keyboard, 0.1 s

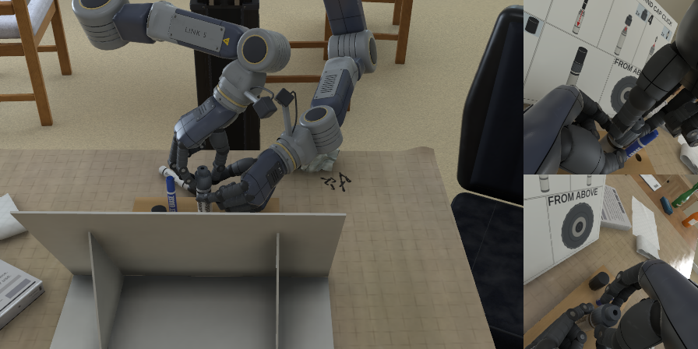R -104 697 921, 0 100 0, -96 0 -28, 24, tips 15 26 125, 24 65 125, 6 65 125, -10 43 56, -22 42 51. L -101 729 921, -95 31 2, 2 -1 100, 10, tips 15 -28 124, 15 -63 126, 6 -43 71, -10 -41 63, -22 -40 57. Base. Camera 1691, 0 60 80, 100 1 0

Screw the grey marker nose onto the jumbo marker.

R> r1 q10 z7 thumb 0 -1 0 middle 0 2 0 L> x10 thumb 1 -2 0 index 1 2 0 middle 0 0 -2 ring 0 0 -1 little 1 0 -1
